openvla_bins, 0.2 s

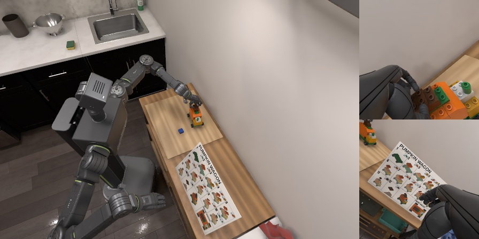R -125 363 855, -2 55 84, 94 -26 20, 81, tips 13 -10 103, 18 89 104, 3 90 105, -11 90 102, -24 88 86. L 116 -88 1383, 7 69 72, -96 25 -14, 17, tips 14 -19 91, 14 -58 92, 5 -38 53, -9 -36 47, -18 -35 43. Base. Camera 2068, 2 -55 -83

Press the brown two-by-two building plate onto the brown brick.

128 128 128 128 128 128 255 128 128 128 128 128 128 128 128 128 128 128 128 128 128 128 127 129 129 128 128 128 6 128 128 128 128 128 128 128 128 128 128 128 128 128 128 128 128 128 128
